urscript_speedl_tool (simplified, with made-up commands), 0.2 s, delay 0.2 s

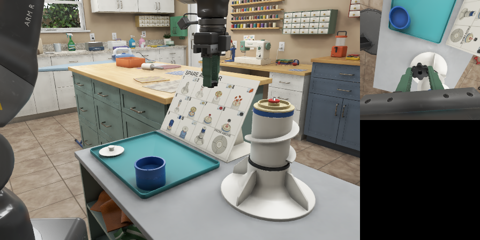R 78 128 715, -1 100 0, 52 1 86, 33. Base. Camera 437, -1 31 95, 100 2 0

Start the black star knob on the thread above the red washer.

speedl(in_tool([-0.260, -0.037, -0.012, 0.01, 0.01, -1.48]), a=5)
rq_move(192)
set_base([0.000, 0.000, 0.00])
